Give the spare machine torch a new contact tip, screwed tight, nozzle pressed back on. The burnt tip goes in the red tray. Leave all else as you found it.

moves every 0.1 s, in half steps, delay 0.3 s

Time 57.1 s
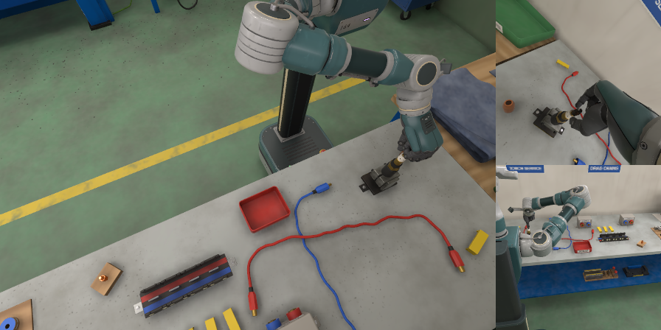C562 R597648337500600500544500410013t515527624i515565625m507544568r490541560l478540555e507576358

R499500506500614502500r500500502
R501498506500614502500m500500501l500500502
R498500508501614502500m500500502r500501501l500500502e579506504
R499500506502614500500r500501501e574488516
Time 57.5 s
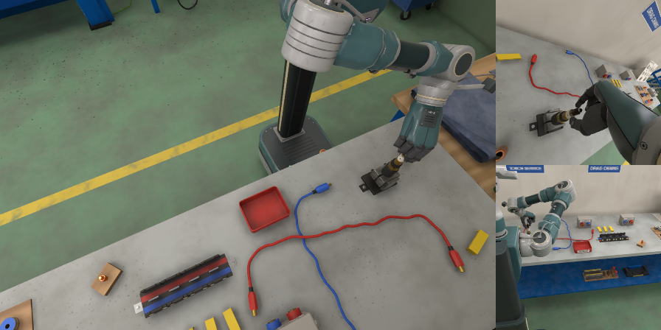C562 R597648338501600500464500407013t515527624i515566625m506545572r490539564l478540557e528572355

R501498504500614500500
R503498505500614500500m500499501
R501500502500614500500e522532493
R502500500500612500500
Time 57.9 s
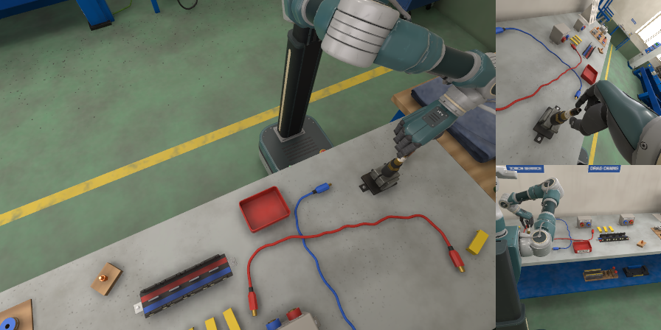C562 R596648338500600500407500463013t515527624i515566625m506544574r490540566l478539559e545572357

R501500502498612500500
R501500502498612500500
R502500500499612498500
R502500500500612498500
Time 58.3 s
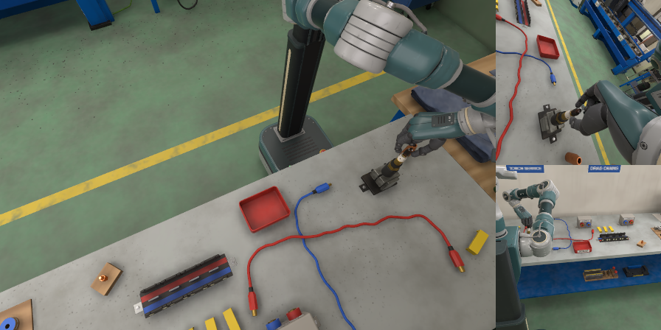C562 R597648338500600500414500552012t515527624i515566625m507543575r490540566l478539559e549578355

R502500500500614498500
R502500500498614500500
R501498502498614500500
R501498502499612498500e403478512
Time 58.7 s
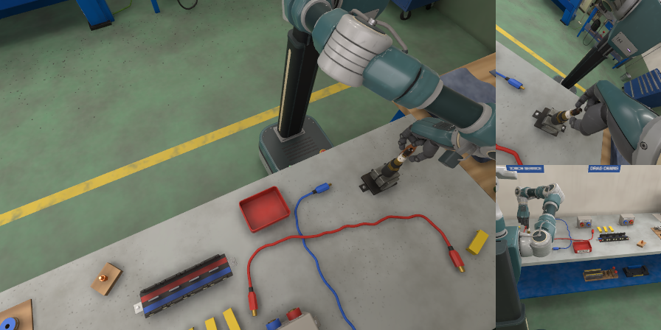C562 R597648338500600500469500595012t515527624i515566625m507543575r490540566l478539559e541581353

R501500502499612498500e399478519
R501500502497612497500e398490521
R499500504496610499500e406492525
R499498504497600497500e428484528
